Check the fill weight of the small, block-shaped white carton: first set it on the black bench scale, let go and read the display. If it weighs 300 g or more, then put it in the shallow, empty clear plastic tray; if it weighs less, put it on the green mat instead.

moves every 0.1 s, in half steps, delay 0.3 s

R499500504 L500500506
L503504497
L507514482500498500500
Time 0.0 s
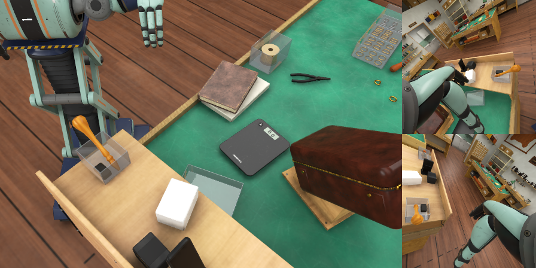C554 R372645409499600499505499400096t515488623i521606624m504606625r487607622e288610439 L466635438501600500495500600096t515512623i521394624m504394625r487393622e494635526

R500498503 L513528459499494501500
L518540436497486503500
L521548422496476504500
L522550421494468506500
L520548424493464507500
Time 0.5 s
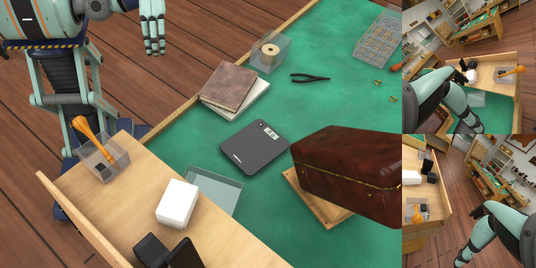C554 R372645409499600500506500400096t515488623i521606624m504606625r487607622e288610439 L468640429499600499490501600096t515512623i521394624m504394625r487393622e493633524

L520546426493462507500
L520544429493462507500
L521544428492462506500
L520544426492462506500
L520544426492462506500
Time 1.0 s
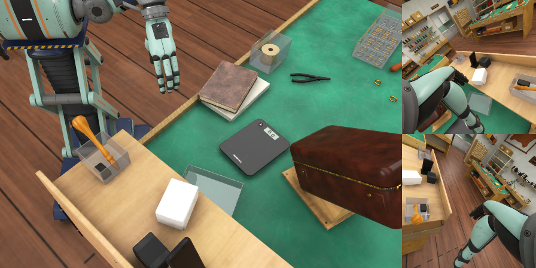C554 R372645409499600499506500400096t515488623i521606624m504606625r487607622e288610439 L473653408494600495460502591096t515512623i521394624m504394625r487393622e489622515

L518544425493462507500
L518542428493464507500
L518544428490462507500
L518544428490462507500
L515544428493462507500e459514380
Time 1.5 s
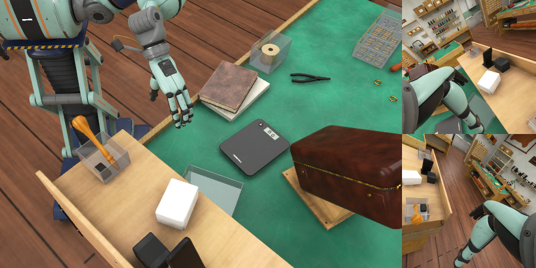C554 R372645409499600499506500400096t515488623i521606624m504606625r487607622e288610439 L477665387491599488432503573096t515512623i521394624m504394625r487393622e481612497

L515546428493462507500e464534377
L517550426492464506500e467552380
L521556422493466504500e457558376
L518556428496474504500
L513552439496484501500
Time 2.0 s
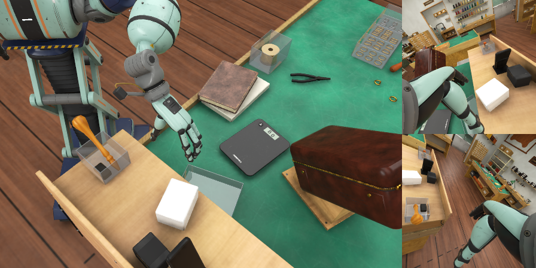C554 R372645409499600499506500400096t515488623i521606624m504606625r487607622e288610439 L482678366491597479411501546096t515512623i521394624m504394625r487393622e474616474

L506544458
L503532477497498500500
L504516493
L503504503
hold
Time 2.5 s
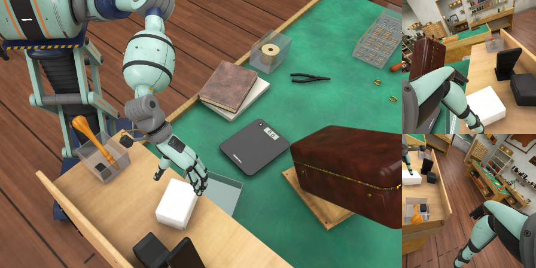C554 R372645409499600500506500400096t515488623i521606624m504606625r487607622e288610439 L485691351491597476406500534096t515512623i521394624m504394625r487393622e467625457

hold
hold
hold
hold
L499496510
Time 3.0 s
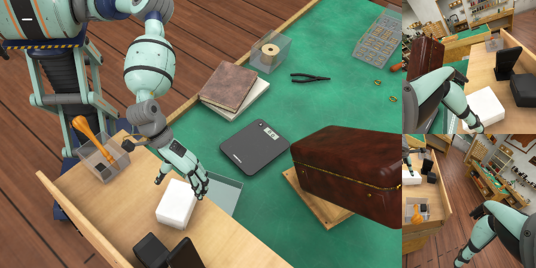C554 R372645409499600500506500400096t515488623i521606624m504606625r487607622e288610439 L485692350491597476406500534096t515512623i521394624m504394625r487393622e467626456

hold
hold
hold
L500500506
L499512501
L496530496
